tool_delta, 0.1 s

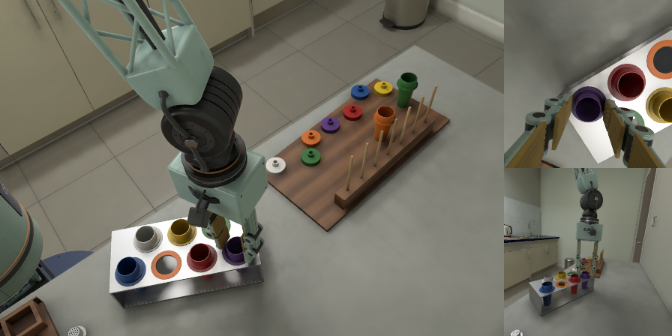R -94 716 388, 0 100 0, -87 0 49, 49. Base. Camera 1633, -7 79 61, 100 9 0

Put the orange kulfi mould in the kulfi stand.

R495499478 B500500500
